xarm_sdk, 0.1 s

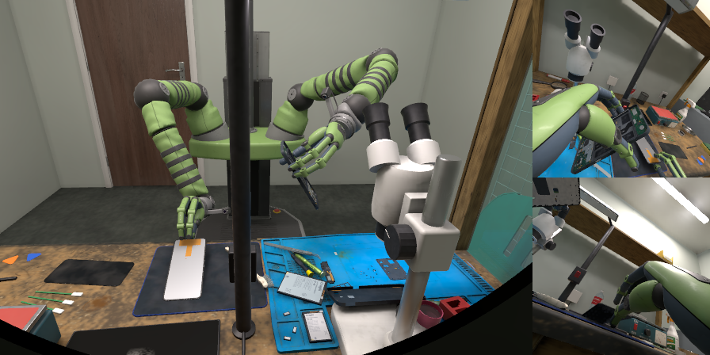R 843 -141 34, 97 -1 -26, 26 -8 96, 20, tips 14 23 147, 23 59 144, 6 59 144. L 813 91 206, 17 -83 -53, -98 -11 -14, 79, tips 14 5 146, 23 -89 144, 5 -90 144. Camera 1431 -2 440, -92 6 -39, 6 100 1
right.set_servo_cartesian([842.9, -141.4, 34.4, 105.0, -4.2, 88.5])
right.set_gripper_position(147)
right.move_thumb(14.3, 23.3, 147.2)
right.move_index(22.7, 58.8, 144.2)
right.move_middle(6.1, 58.7, 143.7)
left.set_servo_cartesian([812.8, 91.0, 205.8, -165.6, -56.8, -95.5])
left.set_gripper_position(571)
left.move_thumb(14.3, 4.8, 145.7)
left.move_index(23.0, -89.2, 144.4)
left.move_middle(5.3, -89.8, 144.3)

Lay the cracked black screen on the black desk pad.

right.set_servo_cartesian([828.2, -142.3, 33.3, 105.0, -4.2, 88.5])
right.set_gripper_position(146)
right.move_thumb(14.4, 22.6, 147.1)
right.move_index(22.1, 59.5, 144.2)
right.move_middle(6.2, 58.5, 143.7)
left.set_servo_cartesian([812.8, 91.2, 205.9, -165.7, -56.8, -95.5])
left.set_gripper_position(464)
left.move_thumb(15.0, -11.6, 148.6)
left.move_index(21.9, -72.0, 142.1)
left.move_middle(5.5, -81.1, 143.1)
